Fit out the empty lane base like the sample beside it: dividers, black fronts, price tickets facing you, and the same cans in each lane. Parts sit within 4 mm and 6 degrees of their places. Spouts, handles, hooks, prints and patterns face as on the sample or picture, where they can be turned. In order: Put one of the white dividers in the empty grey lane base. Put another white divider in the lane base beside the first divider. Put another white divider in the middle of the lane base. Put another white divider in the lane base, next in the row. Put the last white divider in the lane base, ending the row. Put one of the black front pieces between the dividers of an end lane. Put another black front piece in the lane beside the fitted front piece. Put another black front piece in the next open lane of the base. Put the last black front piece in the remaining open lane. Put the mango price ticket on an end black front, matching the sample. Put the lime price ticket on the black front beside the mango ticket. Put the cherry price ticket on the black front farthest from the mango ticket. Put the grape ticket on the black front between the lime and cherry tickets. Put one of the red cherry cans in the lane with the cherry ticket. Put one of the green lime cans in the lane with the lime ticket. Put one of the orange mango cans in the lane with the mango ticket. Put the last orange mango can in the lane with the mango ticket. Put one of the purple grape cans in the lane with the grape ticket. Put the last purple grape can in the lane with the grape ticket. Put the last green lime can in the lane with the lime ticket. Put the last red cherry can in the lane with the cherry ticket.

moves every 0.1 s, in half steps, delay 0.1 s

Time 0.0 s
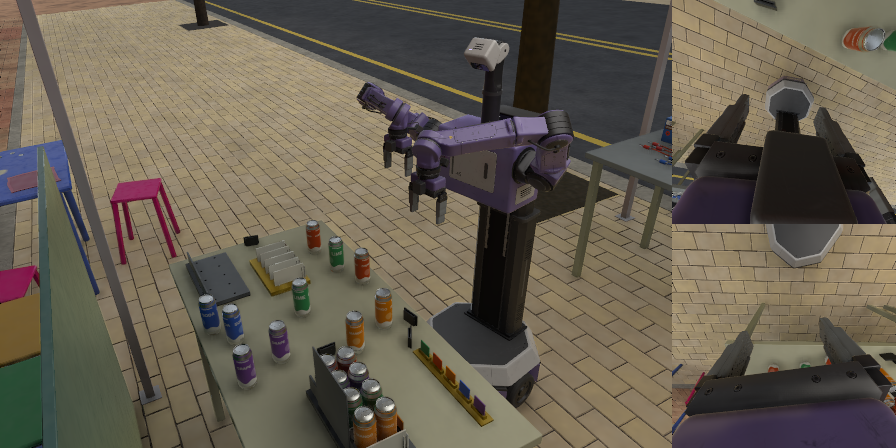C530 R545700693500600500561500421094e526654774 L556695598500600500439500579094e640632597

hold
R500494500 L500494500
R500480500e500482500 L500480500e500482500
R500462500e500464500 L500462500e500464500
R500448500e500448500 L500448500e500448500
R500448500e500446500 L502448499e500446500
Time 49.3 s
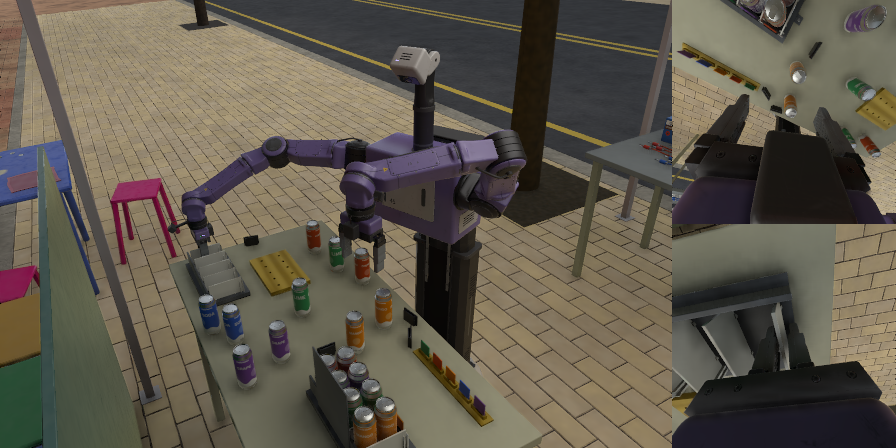C530 R367757654500600500456500590017e439673688 L506685526500600500428500569094e588622537

L553524491514508496500e549544453
L568530489514508498500e563556449
L579532486514510498500e574566446
L588536482513510500500e586578448
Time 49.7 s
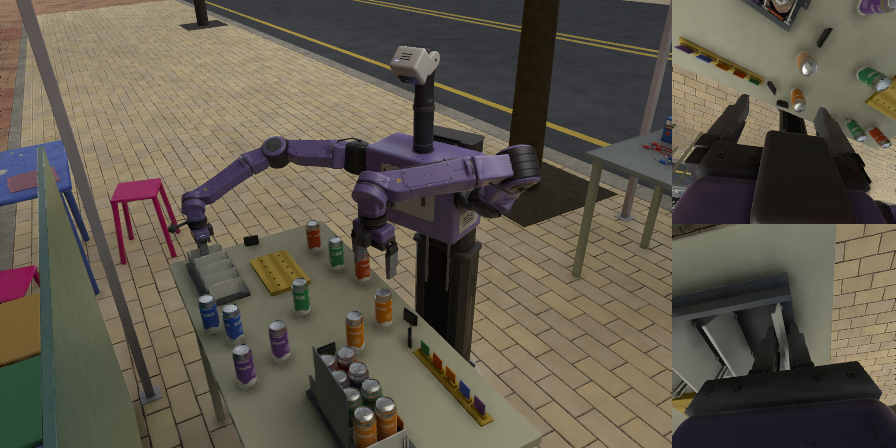C530 R367757654500600500456500590017e439673688 L515689524502600508431496572094e596628530

L596538478512510501500e596588454
L605542474510508502500e605598465
L612542471506506504500e611604478
L616544469502502504500e614602494
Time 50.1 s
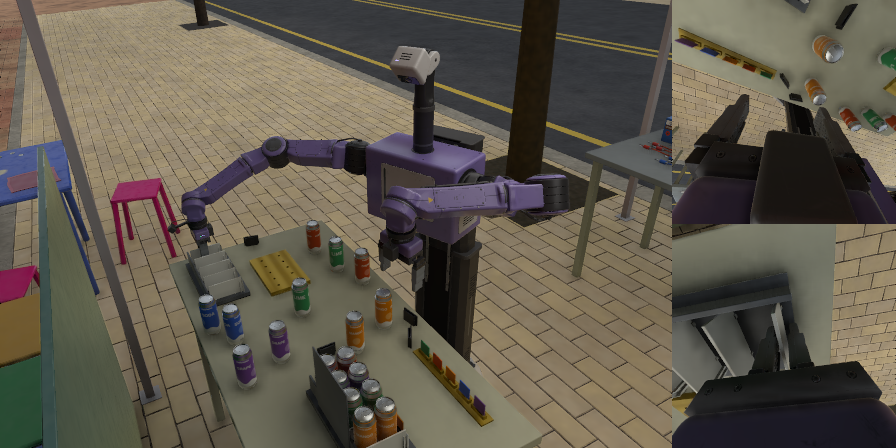C530 R367757654500600500456500590017e439673688 L531695520501599514435490575094e611642522

L620542469497500503500e614602509
L620542469493496503500e610600525
L619540472489494501500e605590538
L614536475487490500500e596580546
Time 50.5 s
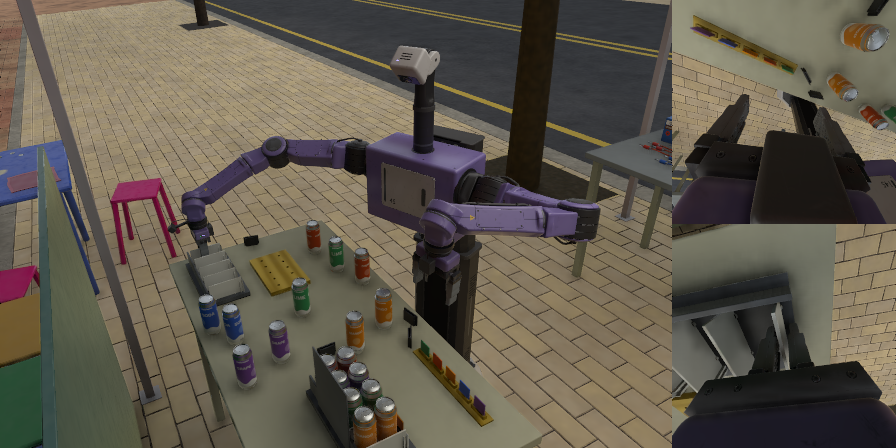C530 R367757654500600500456500590017e439673688 L548701516498599513435489575094e631660522

L606532478486488498500
L595526483488488497500
L585522488489490494500
L567516492491492495500
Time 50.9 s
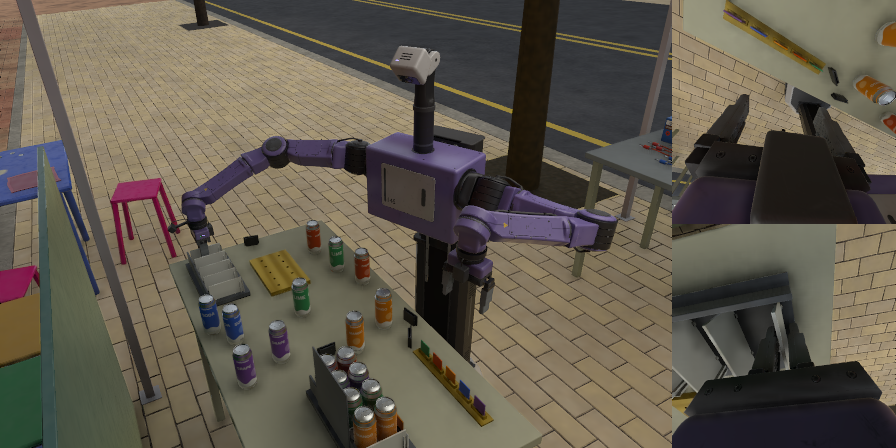C530 R368757654500600500456500590017e438673688 L569708511498600504430495571094e646673531

L548510494491492495500
L527506496
L513502499
hold
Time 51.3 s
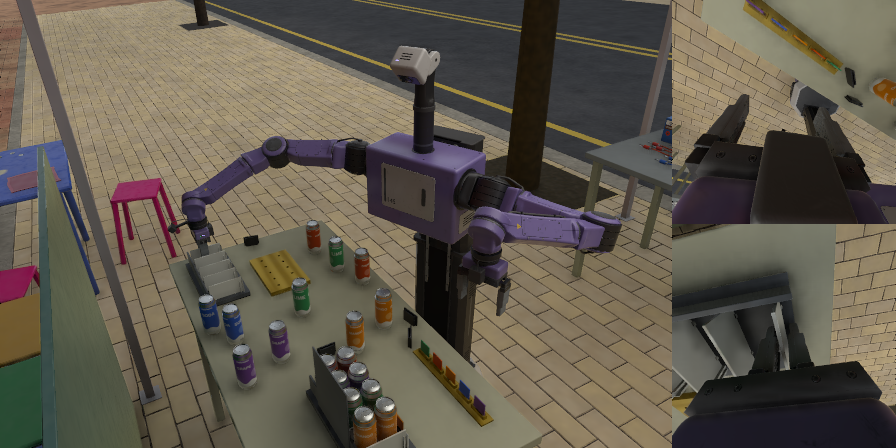C530 R368757654500600500456500590017e439673688 L576709510499600500427500569094e653678537

hold
R500486500
R500468500
R500438500
R500420500
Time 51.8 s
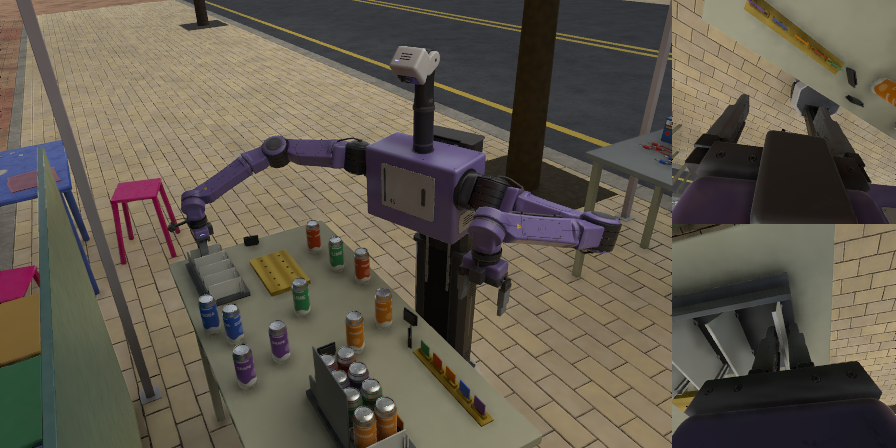C530 R367756654500600500455500590017e439672688 L577709510500600500427500568094e653678537

R502424499
R505444496500500500510
R515470484
R529488467
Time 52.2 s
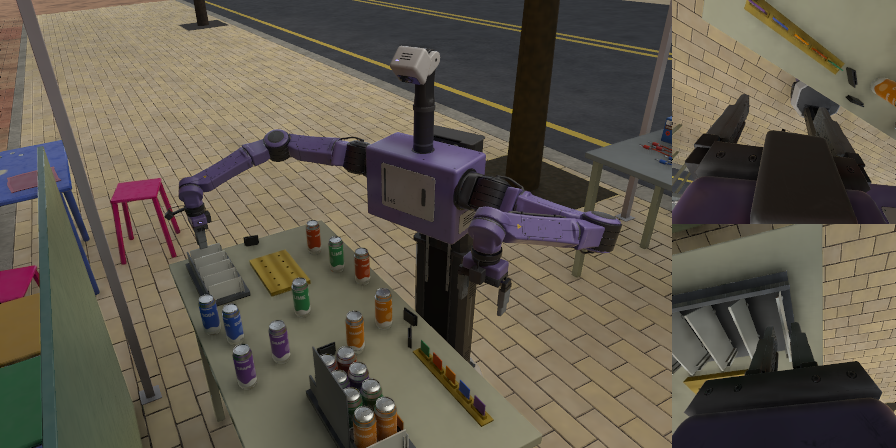C530 R368743654500600500455500590027e440668692 L577709510500600500427500568094e653678537

R555498438
R578500411
R601500388e502496505
R611498377
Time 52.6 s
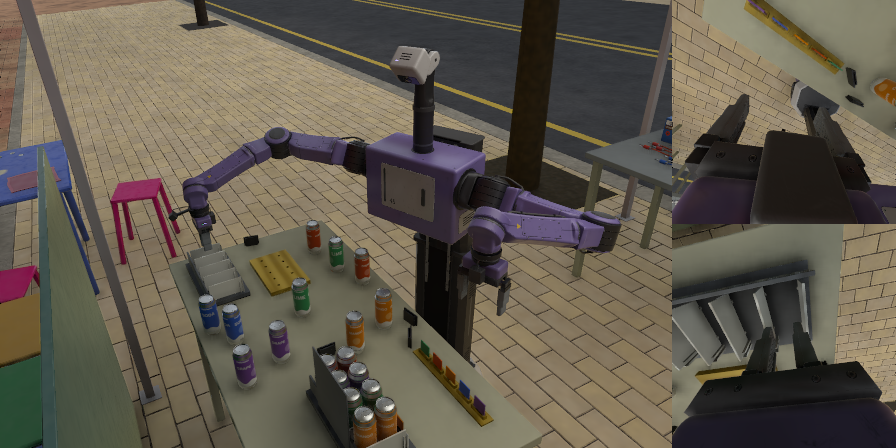C530 R375742646500600501456499590027e441667694 L577709510500600500427500568094e653678537

R617498372
R618500369
R620500368
R620500368
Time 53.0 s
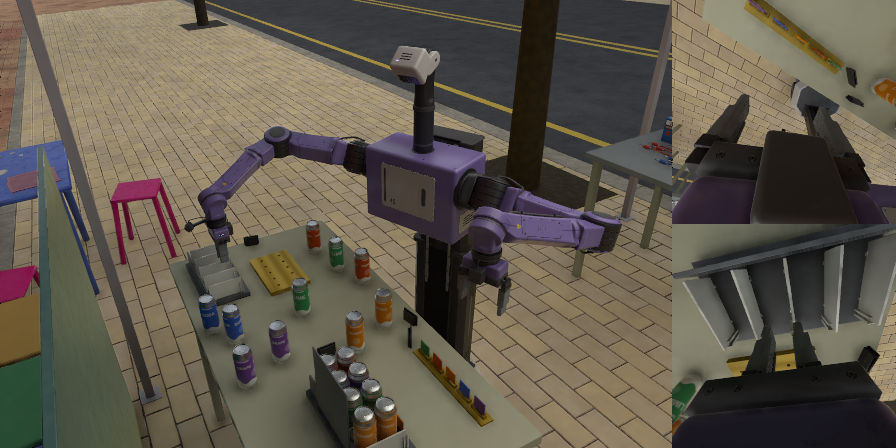C530 R394742624500600501456499590027e440665691 L577709510500600500427500568094e653678537

R620500368
R619502366
R619508366
R619510366
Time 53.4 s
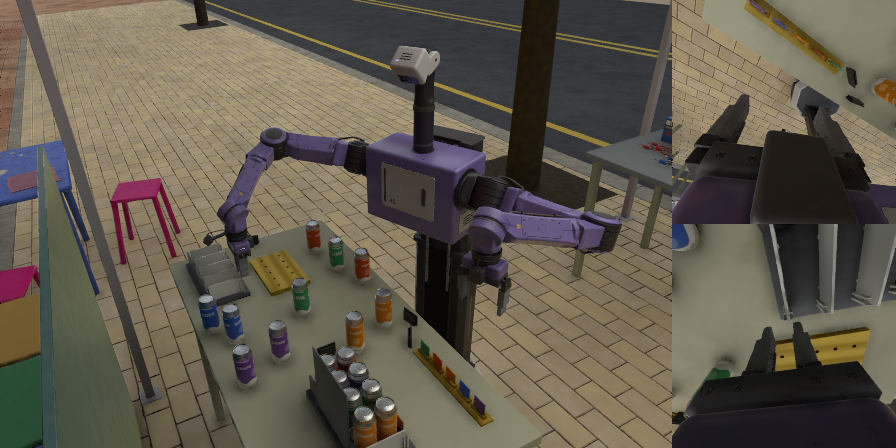C530 R414742602500600501456499590027e438662678 L577709510500600500427500568094e653678537

R619514366
R620516368
R619516366
R619514366
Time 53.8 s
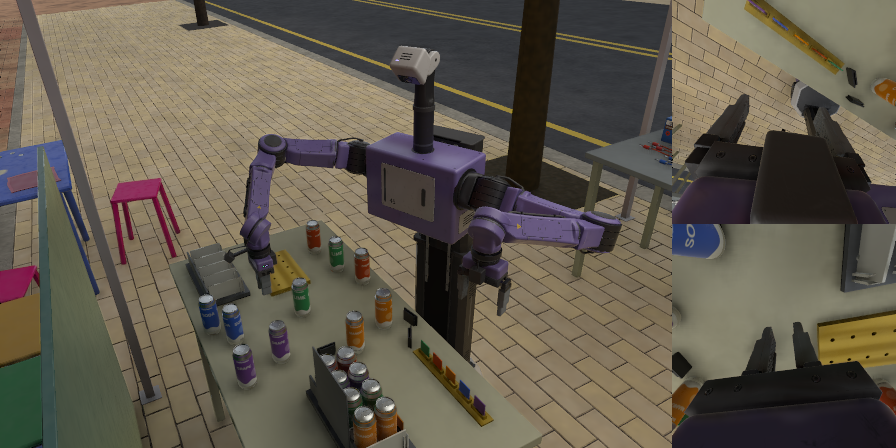C530 R434744580500600501456499590027e439662658 L577709510500600500427500568094e653678537

R619514366
R619514366
R619514366
R617516367
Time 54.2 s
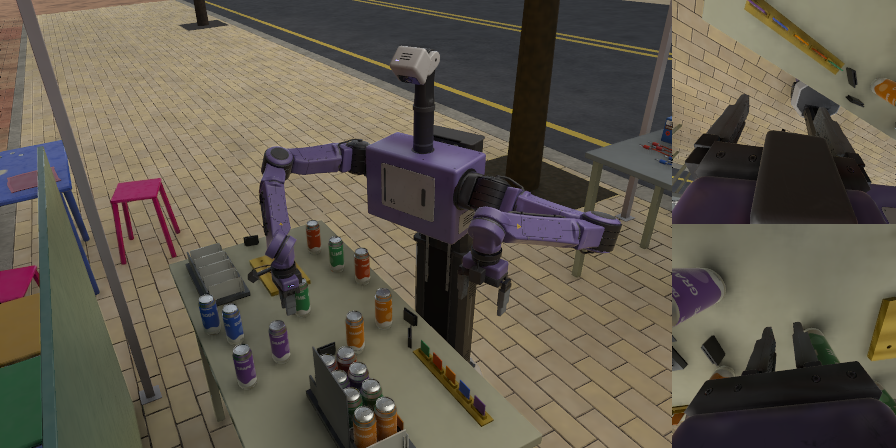C530 R454746557500600501456499590027e446664636 L577709510500600500427500568094e653678537

R611516377
R598514392
R573510418497498499500
R549508444
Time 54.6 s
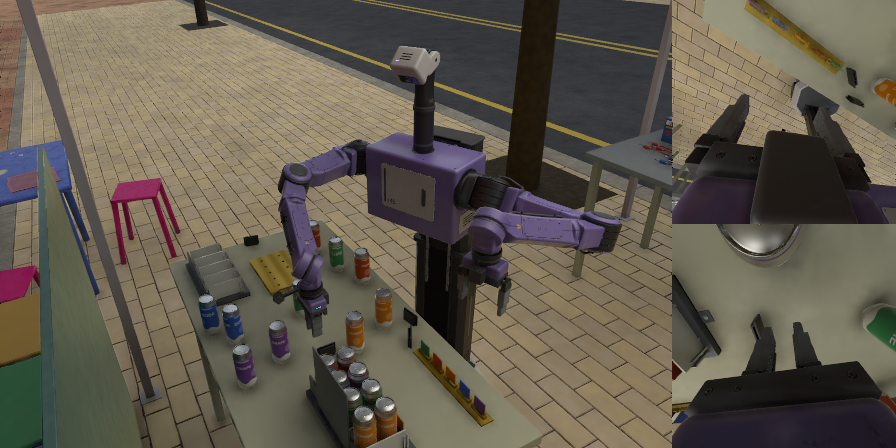C530 R473749537500600501456499590027e461670616 L577710510500600500427500568094e653678537

R523506470
hold
hold
hold
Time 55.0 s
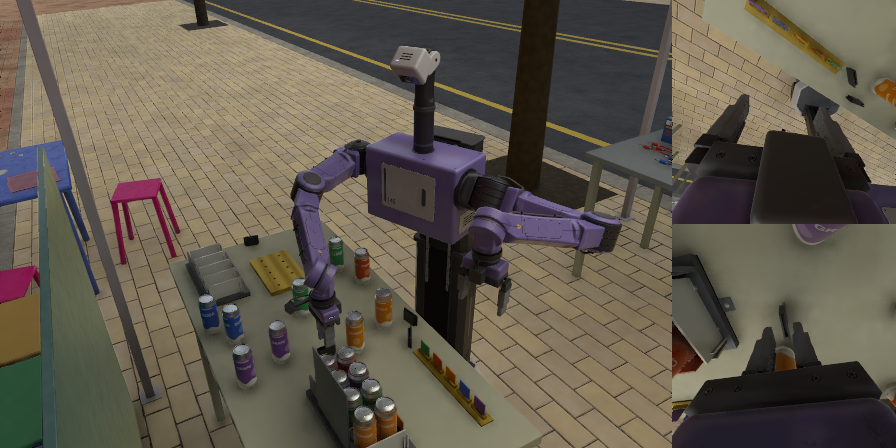C530 R479750529500600501455499589027e469673610 L577709510500600500427500568094e653678537

hold
R496510502
R495520504
R495532504
R496538502498502501500
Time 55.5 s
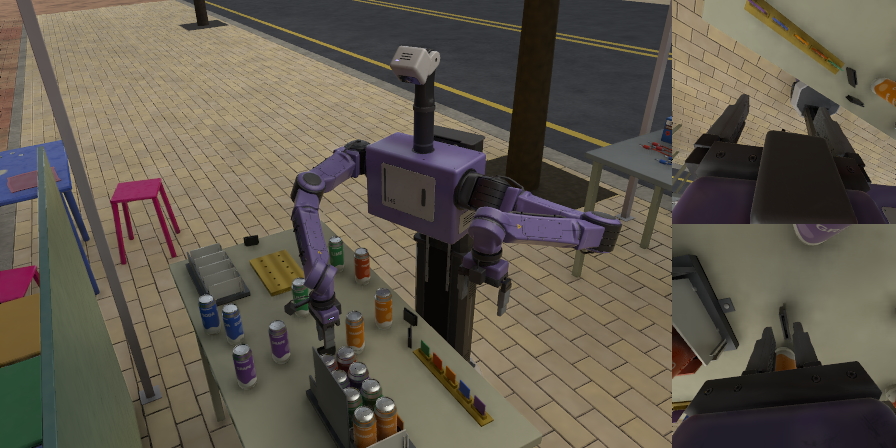C530 R479752529500600500455500589027e469674610 L577709510500600500427500568094e653678537

R500540500
R500538500
R500524500500500500500
hold
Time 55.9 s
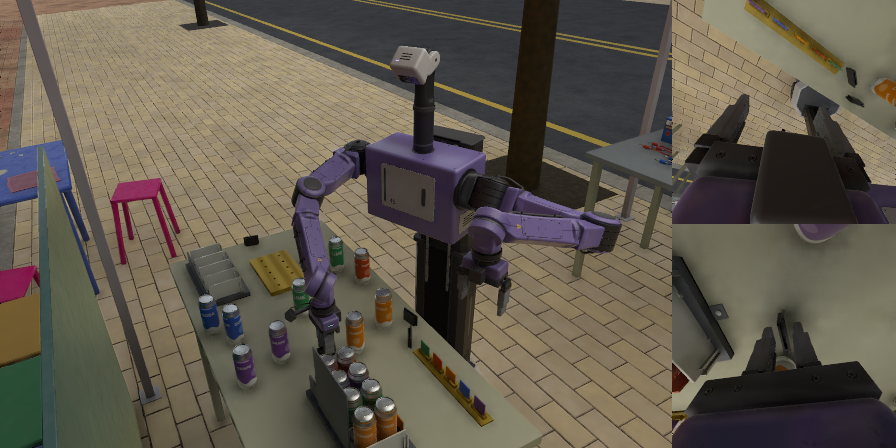C530 R478758530500600500456500590027e470678609 L577709510500600500427500568094e653678537

hold
R500500500500500500473
hold
hold
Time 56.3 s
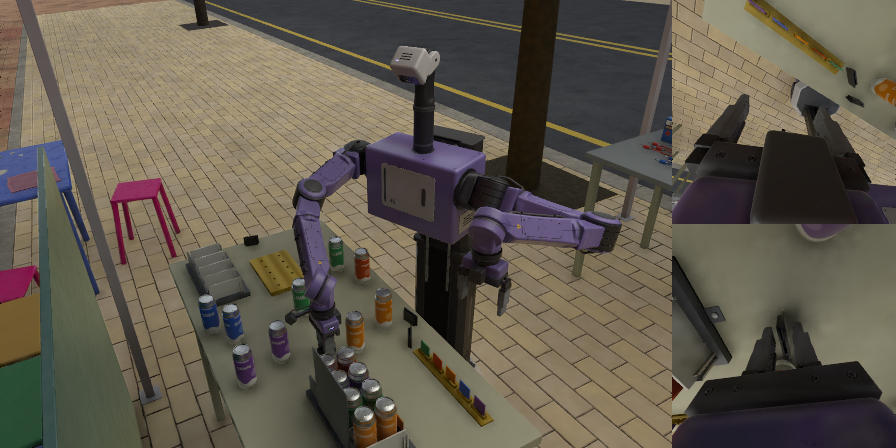C530 R478760530500600500455500590027e470679609 L577709510500600500427500568094e653678537

hold
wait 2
R500492500
R500480500
R500462500
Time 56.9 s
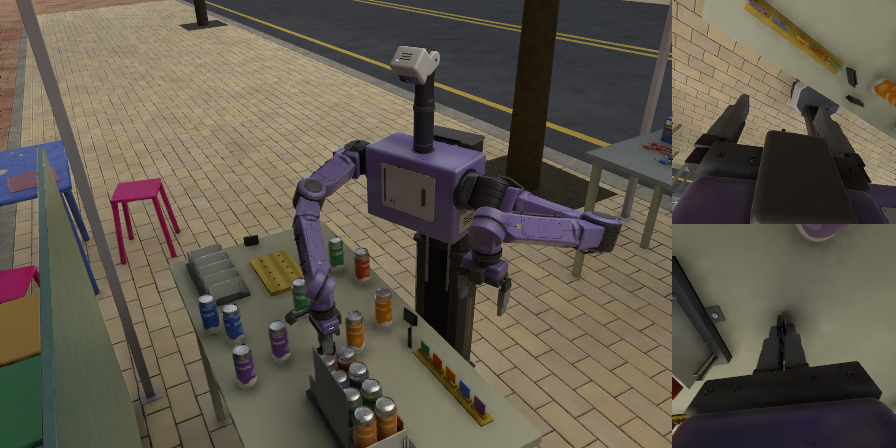C530 R478759530500600500455500589010e470679609 L577709510500600500427500568094e653678537

R501450502
R501452502
R500460500
R500478500
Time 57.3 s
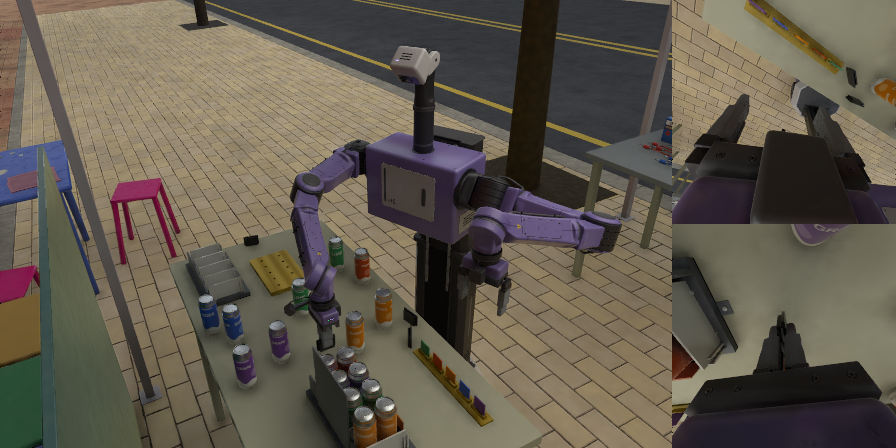C530 R478752530500600500455500590010e469674610 L577709510500600500427500568094e653678537

hold
hold
hold
B500500495
B500500481
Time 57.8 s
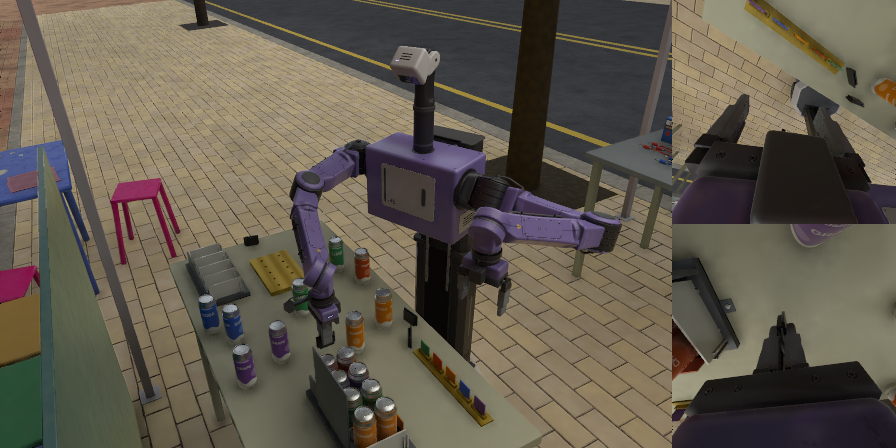C530 R478750530500600500455500590010e468673610 L577709510500600500427500568094e653678537

R499500503 L498500501 B500500462
R495500502 B500500448
B500500445
B500500454
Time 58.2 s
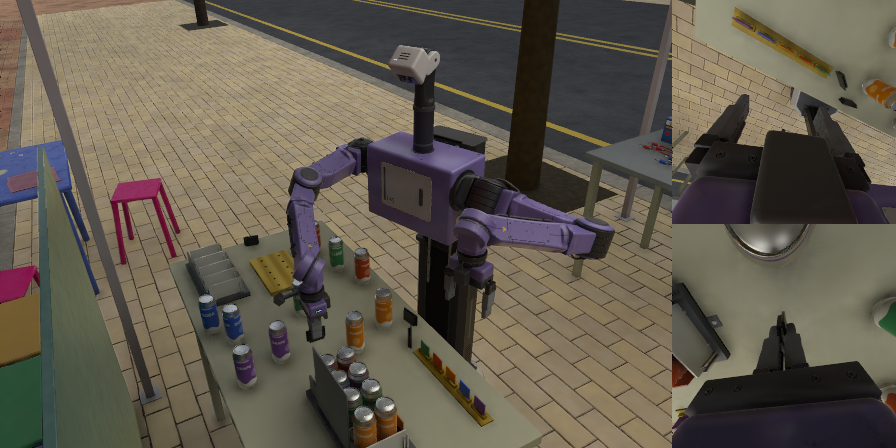C530 R469750538500600500464500593010e466673619 L565710510500600500434500575094e643678530

B500500471
R506498499
R507498497 L505500498
hold
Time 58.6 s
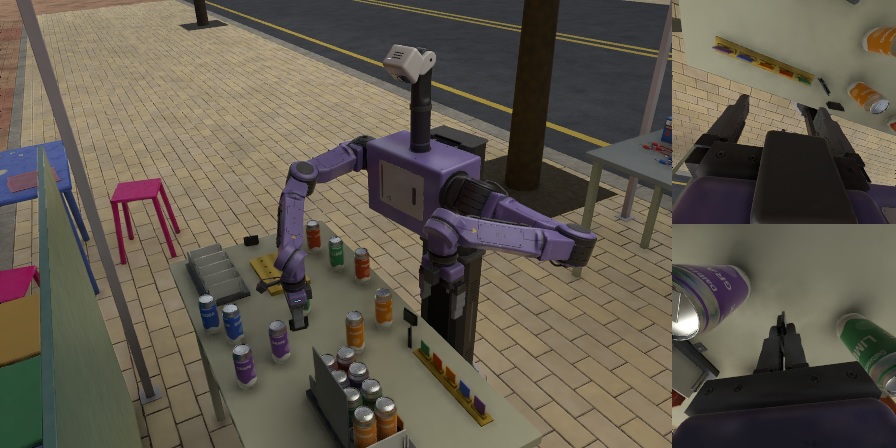C530 R459750548500600500473500596010e464673629 L552709511500600500441500581094e632678523

hold
hold
hold
hold
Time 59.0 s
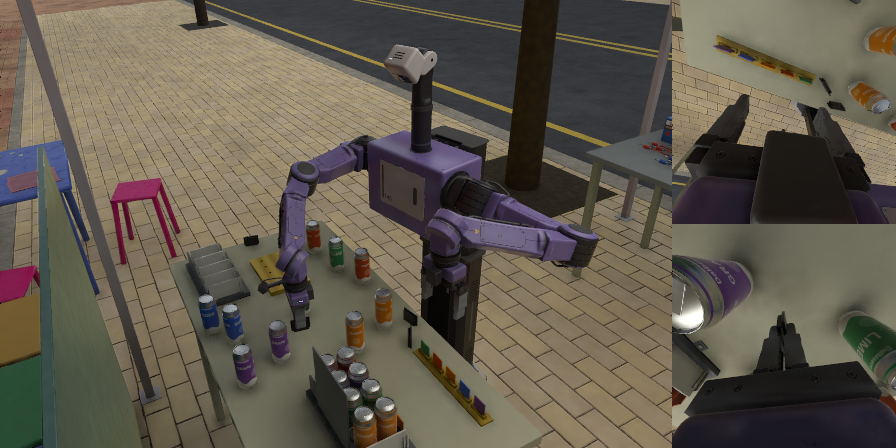C530 R460750547500600500472500596010e464673628 L553709510500600500441500580094e633678523

R500500500
hold
hold
hold
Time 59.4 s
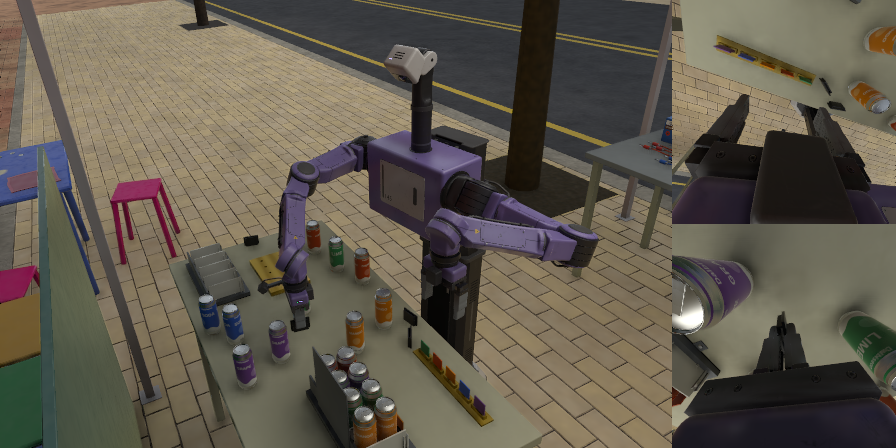C530 R460750547500600500472500596010e464673628 L553709510500600500441500580094e633678523

R492486510500492500500
R480470524500482500500
R459446550500462500500
R437432575500444500500
R416440600500426500500
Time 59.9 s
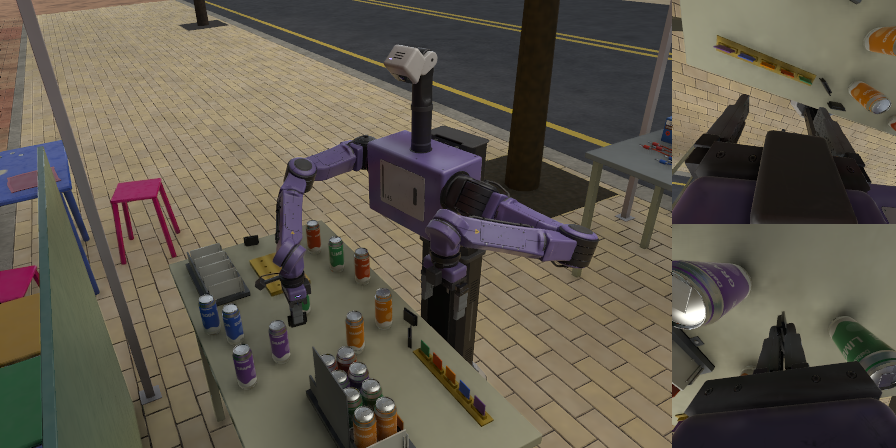C530 R457746550500600500464500593010e461670632 L553710510500600500441500580094e633678523

R403458619502412499500
R394480630502404499500
R391492633502400499500
R389500632502400499500
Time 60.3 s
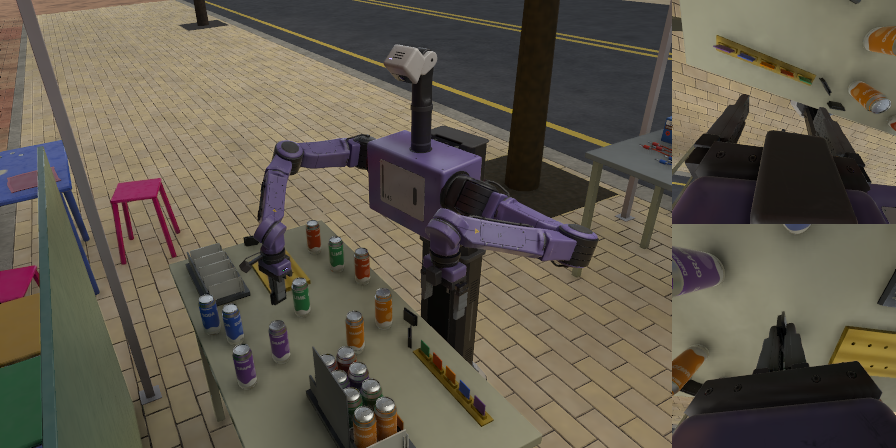C530 R442737568500600500425500566010e451662650 L553709511500600500441500581094e632678523

R389500632502400499500
R391502631500400500500
R392500630500402500500
R400502623501408502500
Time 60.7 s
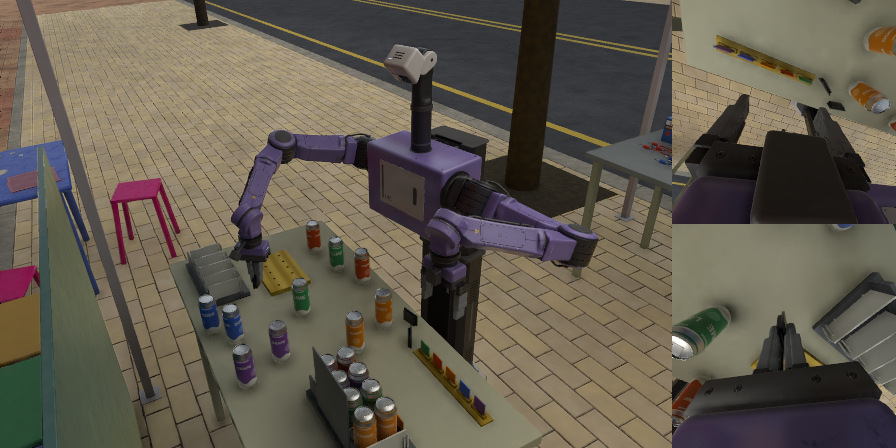C530 R423737590500600500401500514010e445660669 L553709511500600500441500580094e633678523

R411500609501418502500
R433500584503436501500
R451500557502454499500
R474506530
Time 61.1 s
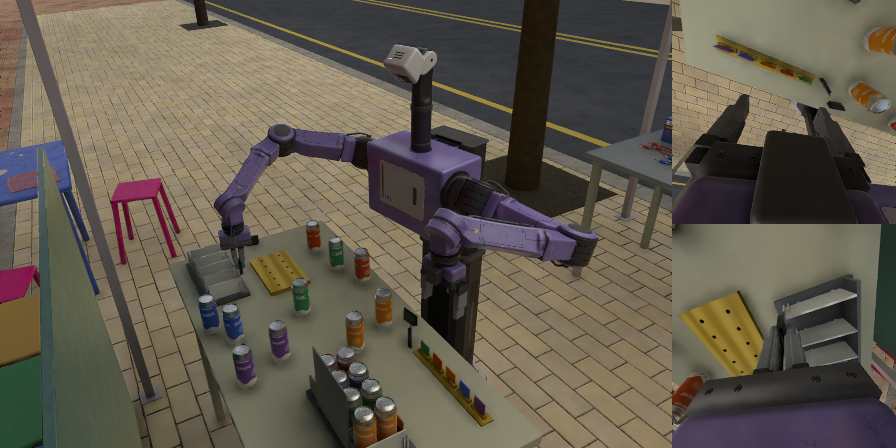C530 R408738610500600500406500466010e444660682 L553709511500600500441500580094e632678523

R489514514500488500500
R497514503
hold
R500502500
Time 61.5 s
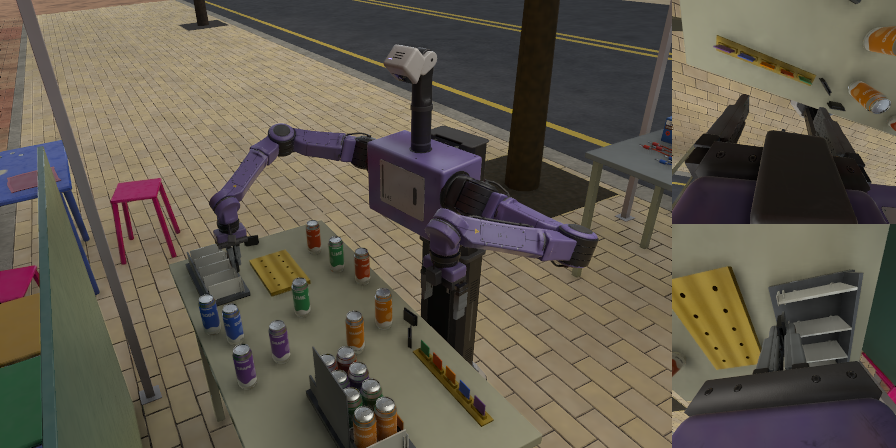C530 R404739614500600500411500455010e444661684 L553709510500600500441500580094e633678523

hold
hold
R505504498
R508512494
R508532494
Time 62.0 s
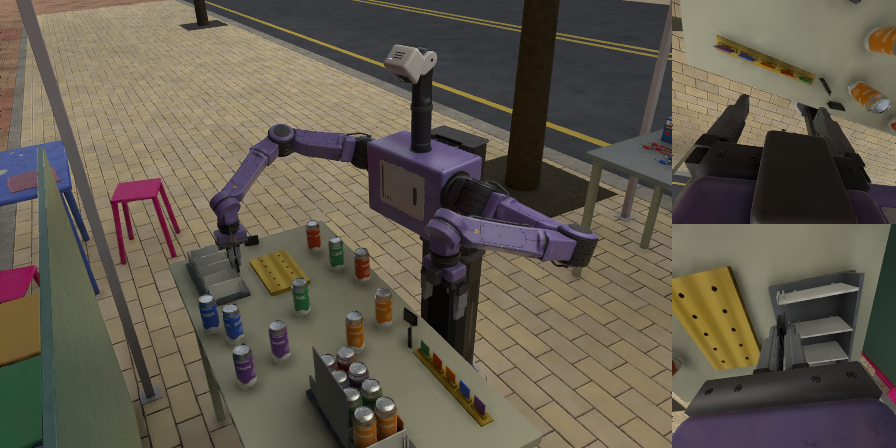C530 R405740613500600500410500455010e444661684 L553709511500600500441500581094e632678523

R505552496
R502566499
R500570500
R498562501
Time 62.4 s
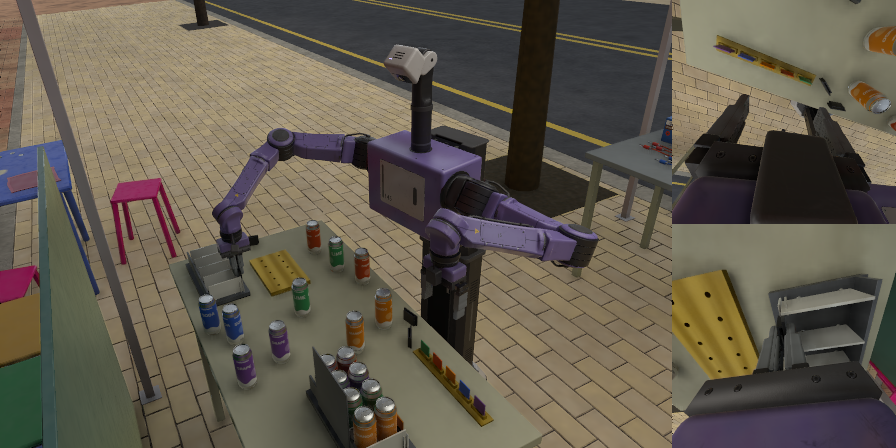C530 R406747613500600500411500455010e443664682 L553709510500600500441500581094e632678523

R499548503
R500528500
hold
R500506500
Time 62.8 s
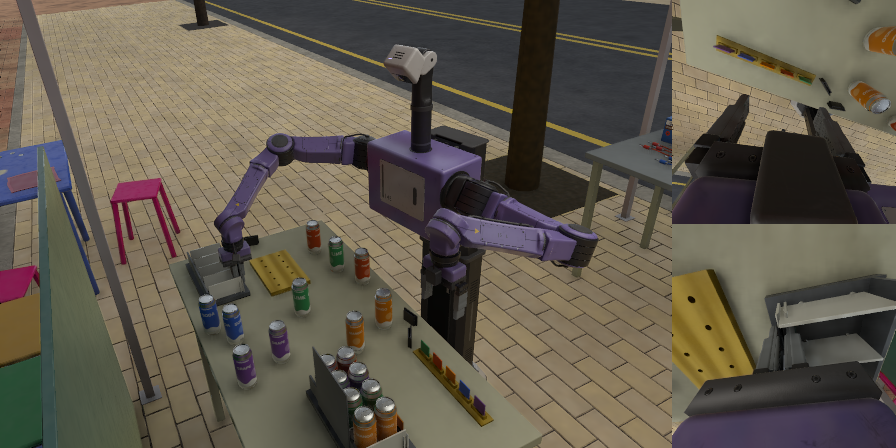C530 R405755613500600500410500455010e443668681 L553709511500600500441500581094e632678523

hold
R500506500500502500500
hold
hold
hold
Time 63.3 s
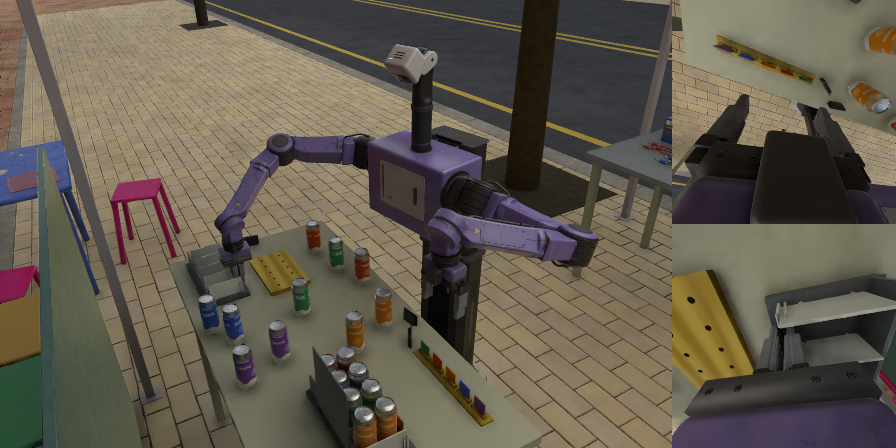C530 R405755613500600500410500456010e443668680 L553709511500600500441500581094e632678523

R500506500500500500511
hold
hold
hold
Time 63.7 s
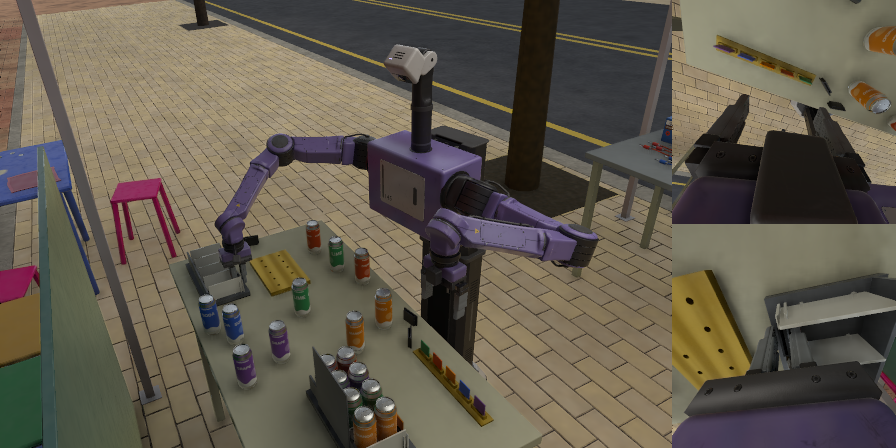C530 R406756613500600500410500456021e443668680 L553709511500600500441500580094e632678523

hold
hold
hold
R500500500
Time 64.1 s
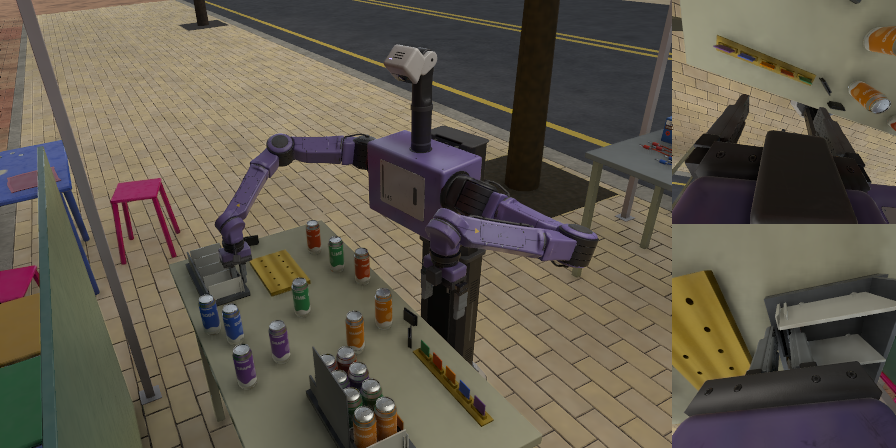C530 R406756613499600500410500456021e443668680 L553709511500600500441500580094e632678523

hold
hold
R500486500
R500468500
R500434500
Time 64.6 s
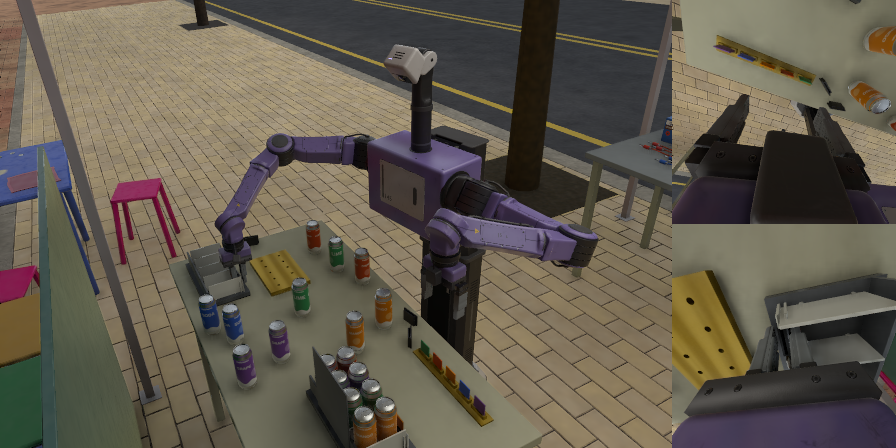C530 R405755613500600500410500456021e443668681 L553709511500600500441500580094e632678523

R500406500
R500384500
R503382501
R503404501
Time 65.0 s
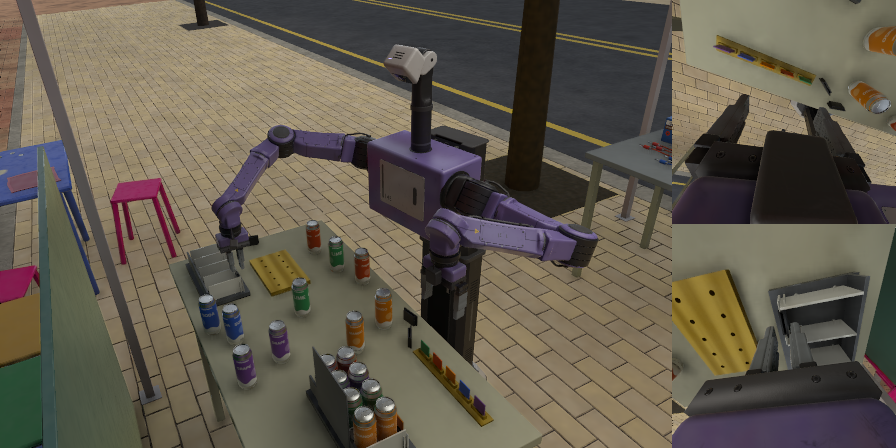C530 R405740613499600500410499456021e444662683 L553709511500600500441500580094e632678523

R500432500
R500466500
hold
R500498500
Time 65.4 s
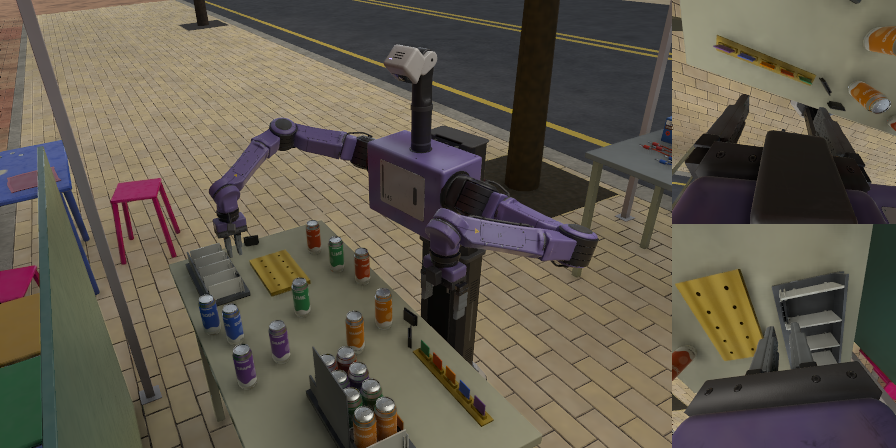C530 R406729613499600500410499456021e445656685 L553709511500600500441500580094e632678523

hold
hold
B498500504
B493500514
B485500528
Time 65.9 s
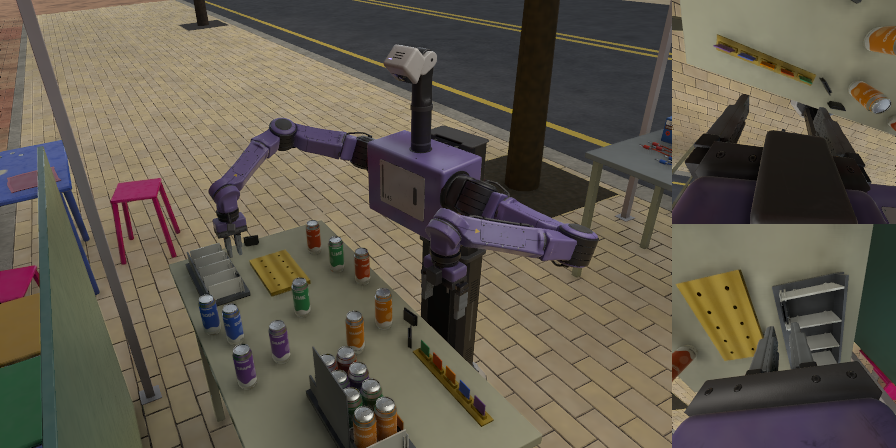C530 R406729612500600500410500456021e445656685 L554710511500600500440500580094e633678523

R504496500500498500500 B476499544
R506494499 L510498502 B469498557
B464498567
R504496498 B461497571
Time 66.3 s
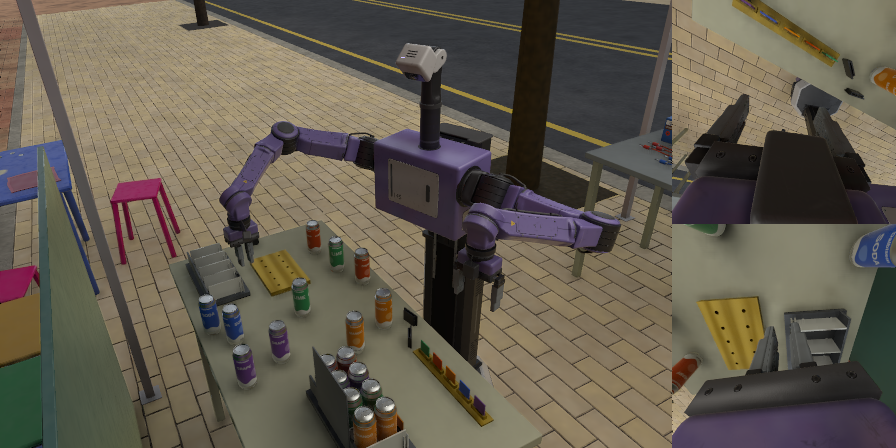C530 R419728597500600500418500443021e448656676 L580710517500600500430500571094e653678537

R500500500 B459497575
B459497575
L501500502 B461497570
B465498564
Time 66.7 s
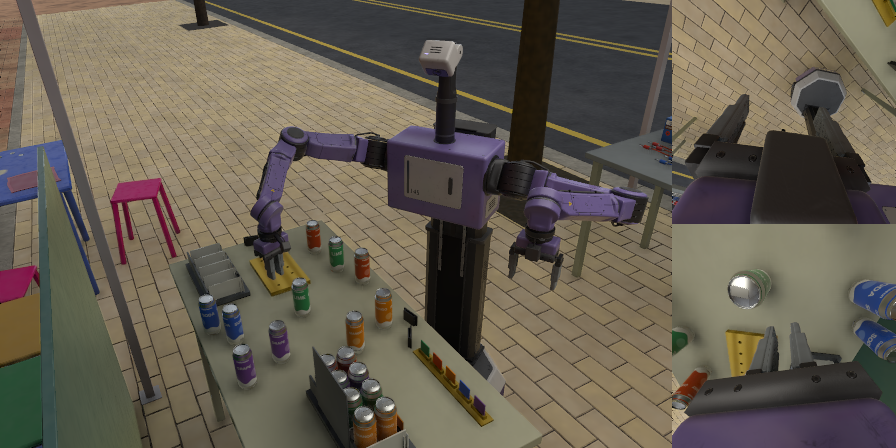C530 R445728578500600500432500427021e456656661 L619709534500600500416500555094e685678570

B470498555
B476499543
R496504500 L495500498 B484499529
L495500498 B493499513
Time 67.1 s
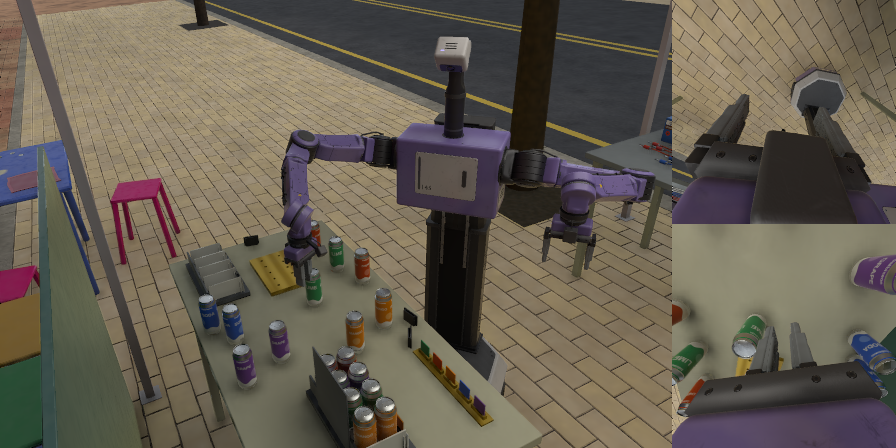C530 R464728569499600500443500418021e464656651 L642709550500600500409500542094e705679599

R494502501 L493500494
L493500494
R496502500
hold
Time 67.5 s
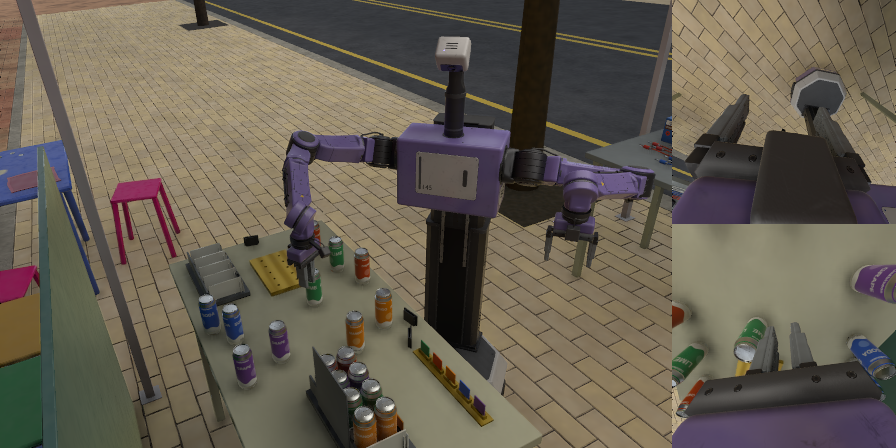C530 R465729568500600500444500417021e465656650 L644710552500600500409500541094e707678603

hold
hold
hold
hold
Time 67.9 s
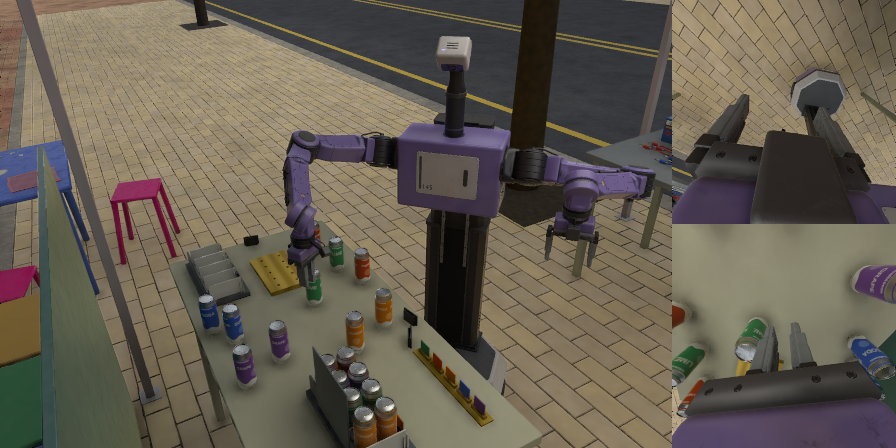C530 R466728568500600500444500417021e465656650 L645709552500600500409500540094e707678603

hold
hold
R513498500501502502506
R530498497501504502500
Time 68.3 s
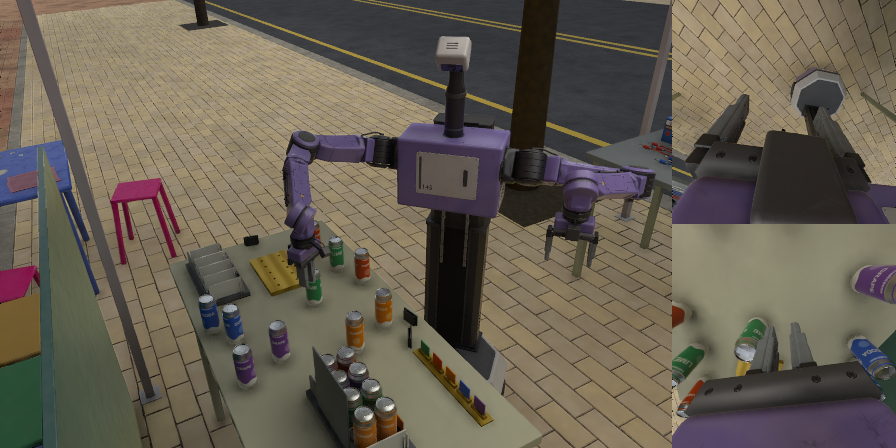C530 R466728568500600500444500417021e465656650 L644709552500600500409500540094e707678603

R564500495502508504500
R595500492504514505500
R629498489506518508500
R651498488509520509500
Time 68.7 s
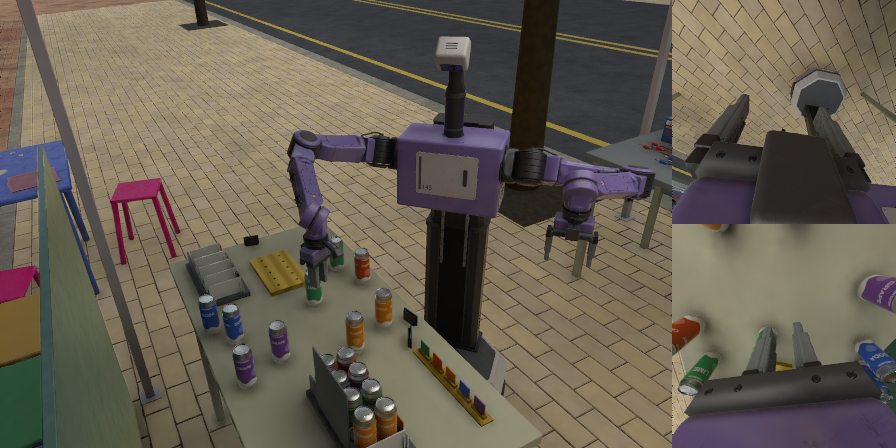C530 R477728567497600502440500420027e466654648 L644709552500600500409500540094e707678603

R663498487509522509500
R668500487509524509500
R668500487508524507500
R669500489508524507500
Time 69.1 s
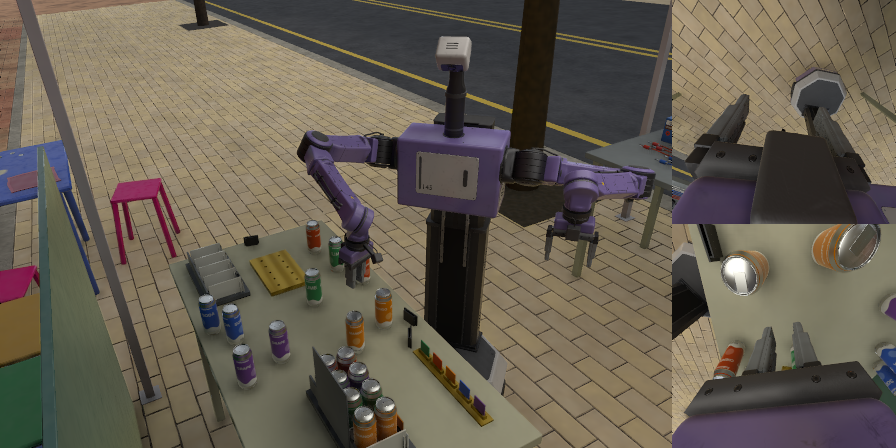C530 R504728564492599507430500429027e475651637 L644709552500600500409500540094e707678603

R662500490510522507500
R650500491510520507500
R621504491507516506500
R590512494504512505500
